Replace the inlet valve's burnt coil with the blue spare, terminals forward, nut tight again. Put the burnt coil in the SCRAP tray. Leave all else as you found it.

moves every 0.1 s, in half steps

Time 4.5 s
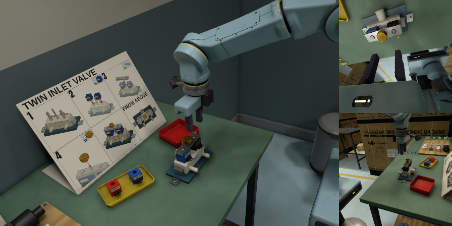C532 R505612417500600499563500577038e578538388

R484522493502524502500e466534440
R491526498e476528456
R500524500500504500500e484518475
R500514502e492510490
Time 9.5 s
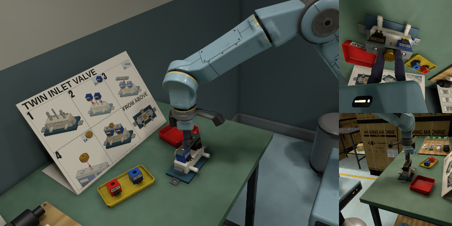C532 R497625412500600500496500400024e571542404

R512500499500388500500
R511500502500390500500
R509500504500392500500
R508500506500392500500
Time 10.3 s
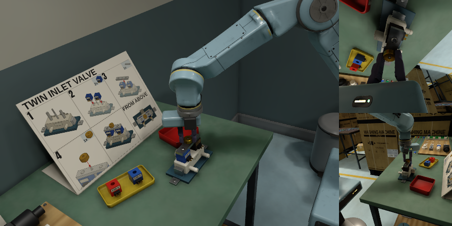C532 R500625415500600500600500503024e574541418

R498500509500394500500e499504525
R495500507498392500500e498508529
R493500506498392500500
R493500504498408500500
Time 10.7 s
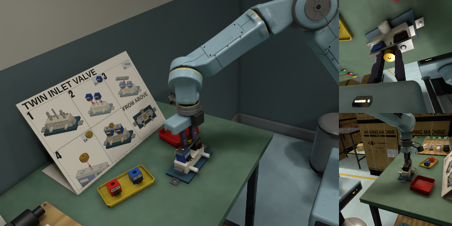C532 R499625417500600501567499574024e574543424

R494500501498430500510e496512530
R496500499498458500500
R500500498
hold
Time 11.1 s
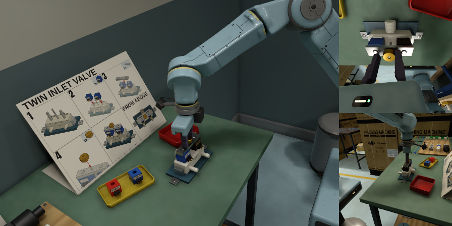C532 R499625418500600500538500593034e573544427

hold
R500500500500506500500
R503500503500516500500
R508500500500546500500
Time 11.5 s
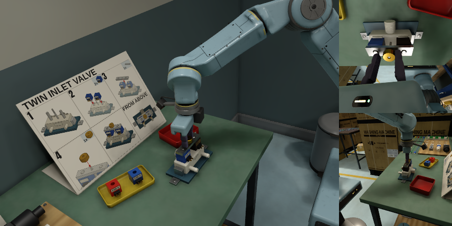C532 R499625418500600500542500591034e574544427

R512500497500576500500
R510500492500596500500
R508500490500602500500
R505500487500602500500
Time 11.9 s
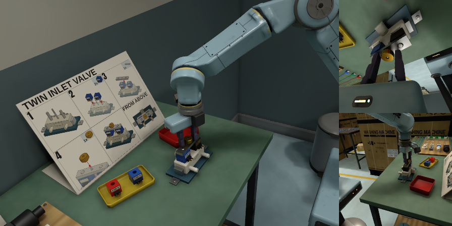C532 R501625416500600500589500545034e575542422

R503500485500602500500
R501500485500604500500
R499500486500606500500
R497502484500608500500
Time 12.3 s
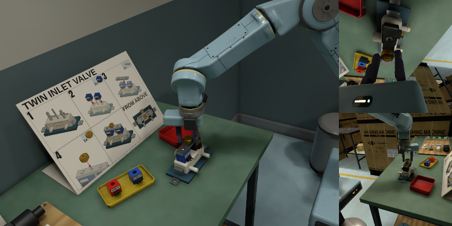C532 R501625413500600500595500470034e575540415

R493500485500608500500
R489500488500608500500
R486500493500610500500
R484502493500608500500
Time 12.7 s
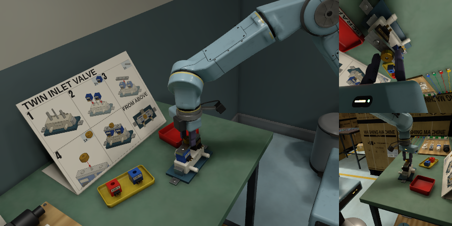C532 R499625411500600500543501410034e573541408

R485500497500610498500
R484500500500612500500
R484500503500612500500
R485500505500612500500
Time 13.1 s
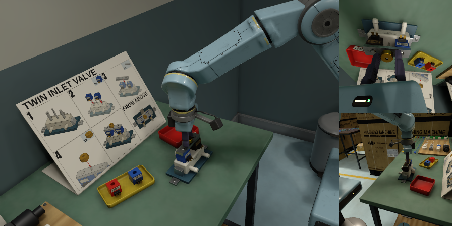C532 R496625410500600500462500408034e570543402

R486502511500614500500
R489500513500616500500
R493500516500620500500
R496500517500618500500
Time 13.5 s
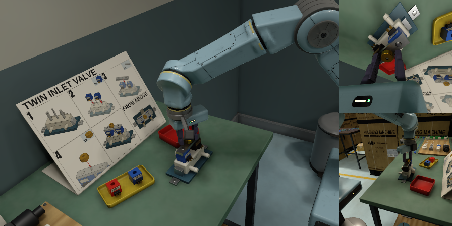C532 R493625413500600500404500471034e567545397

R498500517500618500500
R502500518500618500500
R508500517500620500500
R512500516500620502500e498508462
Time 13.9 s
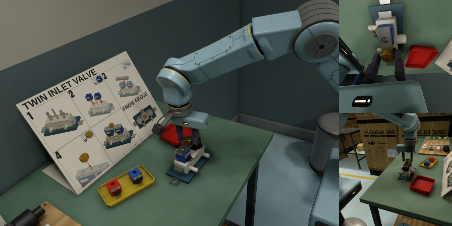C532 R494625416500600500411500546034e566547391

R513500511500620502500
R516500507500620500500
R518500506500620500500
R517500502500618502500
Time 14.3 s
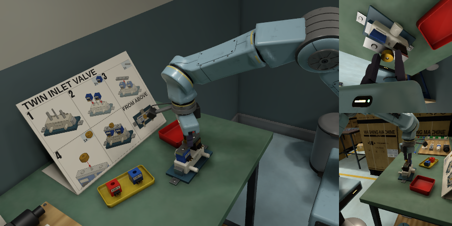C532 R497625418500600500492500600034e566549382

R516500498500614502500
R513500495500604500500
R511500493500584500500
R502502491500550500500e493518467
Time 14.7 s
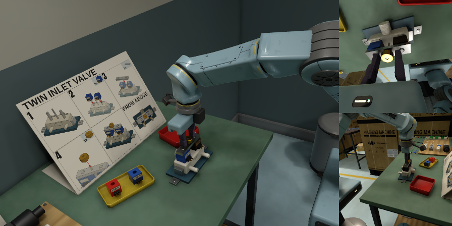C532 R500625418500600500563500577034e565552373

R498500492500524500482e493516477
Re495508489
hold
hold
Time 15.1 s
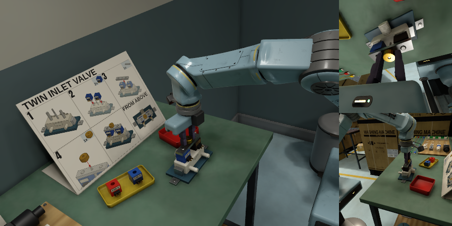C532 R499625416500600500571500570025e564554370

hold
hold
hold
hold
R499500504500474500500
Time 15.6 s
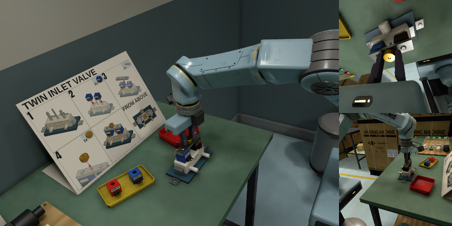C532 R499625416500600500571500570024e564554370

R497502505500446500500
R493502506500416500500
R491502506500392500500
R488502503500382500500
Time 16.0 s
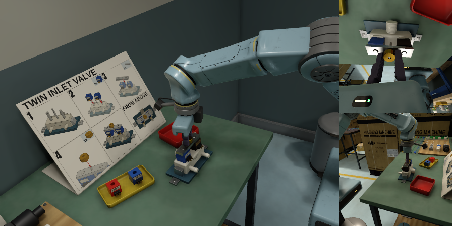C532 R498625417500600500521500598024e565550377

R488502501500382498500
R489502496500380498500
R488502494500378500500
R490502492500380500500
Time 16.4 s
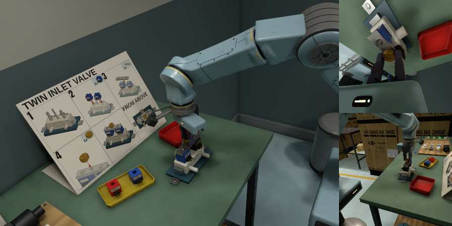C532 R495625417500600500437500578024e566547387

R493502489500380500500
R495502489500380500500
R497502488500380500500
R501502487500382500500
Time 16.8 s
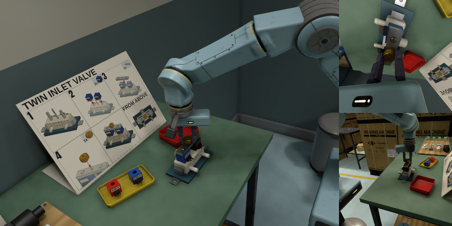C532 R494625415500600500401500511024e567545394

R503502487500382500500
R506502488500382500500
R508502490500382500500
R510502492500384500500
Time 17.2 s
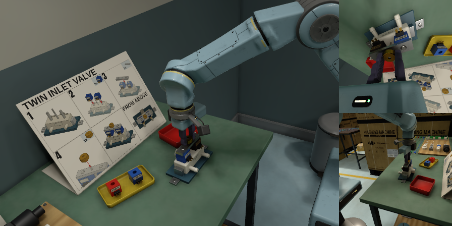C532 R495625412500600500437500422024e569543401

R511502493500386500500
R511502495500386500500
R512502499500388500500e511494522
R511502502500388500500e511494522
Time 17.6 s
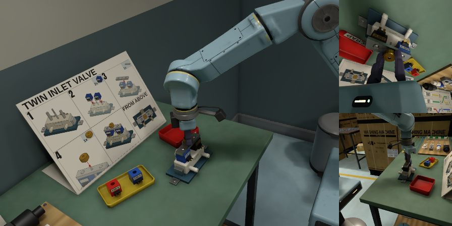C532 R498625411500600500507500400024e572541407

R511500502500392500500e510496526
R509500504498392500500e510496528
R508500507498392500500
R506500507500392500500
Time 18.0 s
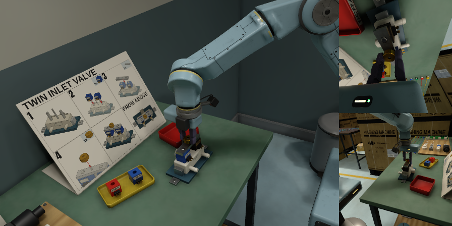C532 R500625413500600500583500445024e574541412

R504500507500392500500
R502500508498392500500
R500500508498390500500
R498500509498390500500
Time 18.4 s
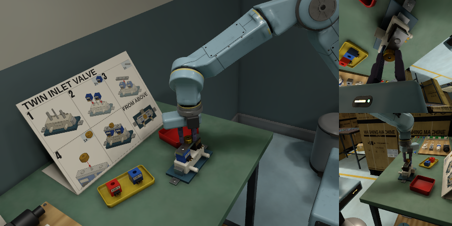C532 R500625415500600501597500523024e574541419

R495500507498392500500
R493500506498394500500
R493500504498408500500
R494500501498430500510
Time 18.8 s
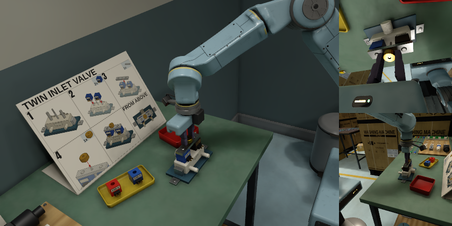C532 R499625417500600501554499584024e574544426

R498500498498460500509
R498500498498484500500
hold
hold
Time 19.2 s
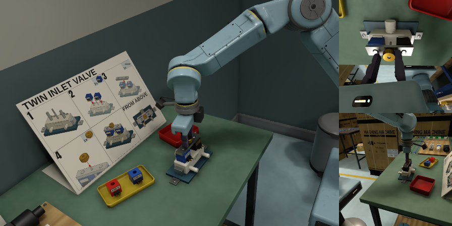C532 R499625418500600500537500593034e573544428

R500500500500508500500
R503500503500518500500
R508502500500544500500
R512500497500576500500
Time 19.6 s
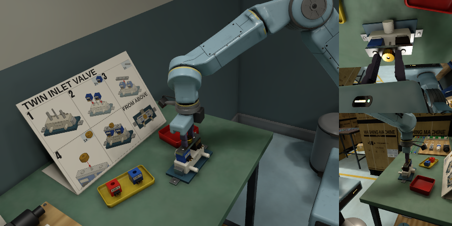C532 R499625418500600500552500585034e574544427

R510500492500596500500
R508500490500602500500
R505500487500602500500
R505500485500602500500
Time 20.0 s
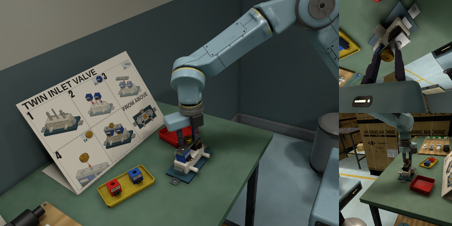C532 R501625416500600500596500528034e575541420

R501500485500606500500
R499500486500608500500
R495500485500608498500
R493500485500608498500
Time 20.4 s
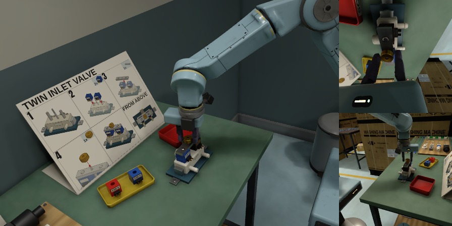C532 R501625412500600500587500451034e575540414

R489502488500608500500
R486500491502608500500
R485500495500610500500
R485502497500610500500
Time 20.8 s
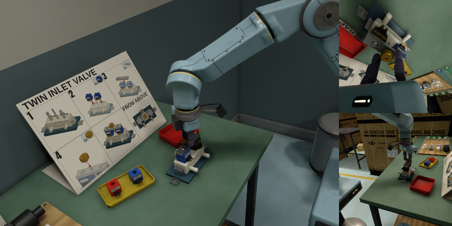C532 R498625410500600500523500403034e572541407

R484500502500610500500
R484500502500612498500
R485500507500612500500e484512467
R488500509500614500500
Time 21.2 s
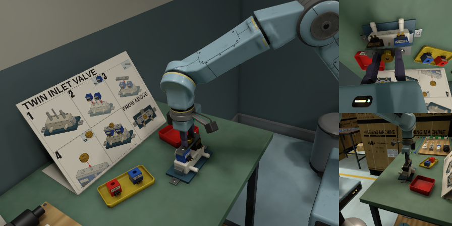C532 R495625411500600500443500418034e569543401

R488500511500616500500
R491500516500620500500
R496502517500620500500
R500500518500620500500
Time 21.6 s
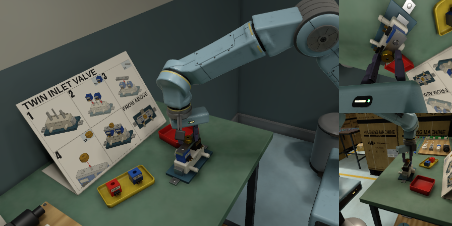C532 R493625414500600500400500493034e567545395

R502500518500618500500
R506500517500618500500
R509500514500618500500
R513500511500620502500
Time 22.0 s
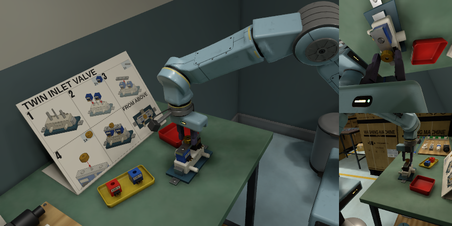C532 R494625417500600500424500565034e566547388

R516500509500618502500
R518500506500620500500
R519500502500620500500e497516449
R516502497500614500500e496520448
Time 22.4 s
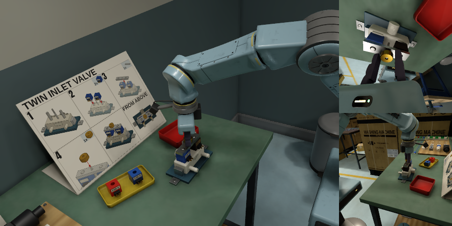C532 R497625419500600500504500600034e565550379

R515500495500606502500e497520449
R509500494500582502500e495520458
R502500491500550500500e493520469
R498500492500522500482e494516481
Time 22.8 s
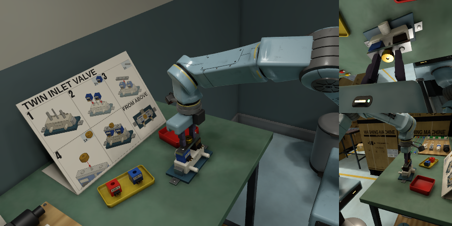C532 R500625417500600500569500572034e564554370

hold
hold
hold
hold
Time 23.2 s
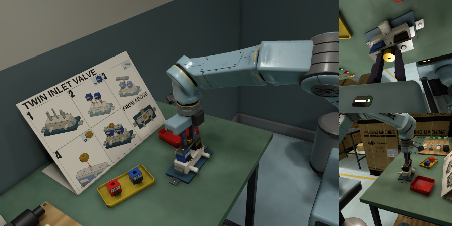C532 R499625416500600500571500570024e564555369

hold
hold
hold
R499502504500476500500
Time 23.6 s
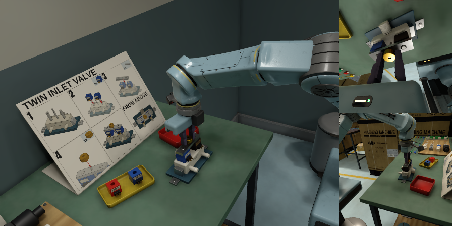C532 R499625416500600500570500572024e564555369

R495502507500446500500
R492502508500416498500
R489502507502394498500
R487502505502382500500
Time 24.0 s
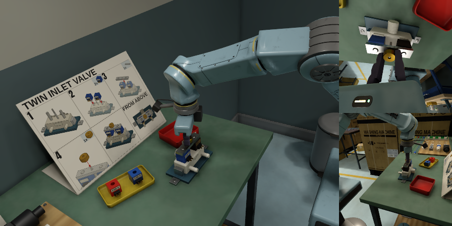C532 R498625417500600500510500599024e565551376

R486502501500380500500
R487502499500380500500
R487502497500380500500
R490502492500380500500
